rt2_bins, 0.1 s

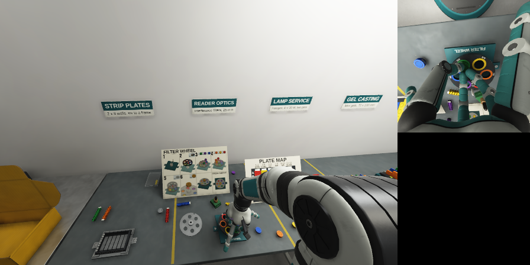R 395 -36 911, 0 0 -100, 86 52 0, 7, tips 0 -12 147, 112 -36 130, 7 9 146, -7 8 146, -113 -37 129. Base. Head -6 27. Camera 32 178 1601, 89 -9 -45, -10 -100 0

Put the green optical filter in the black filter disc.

0 128 129 136 128 128 128 240 128 128 128 128 128 128 128 128 128 128 128 128 128 128 128 128 128 128 128 128
